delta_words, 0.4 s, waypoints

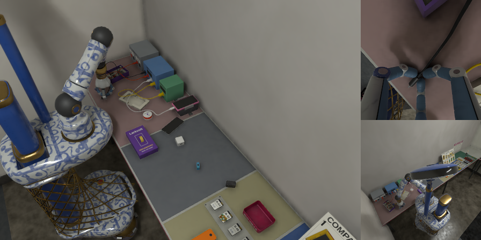R -463 1181 1310, -2 100 -6, 93 0 -37, 14, tips 0 -17 132, 12 6 131, -13 8 133. Base. Camera 1180, 0 73 69, 100 0 0

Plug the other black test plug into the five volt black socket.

R down 2 tipaway 0 close 2t500499500i495497501m499500500 B500500500
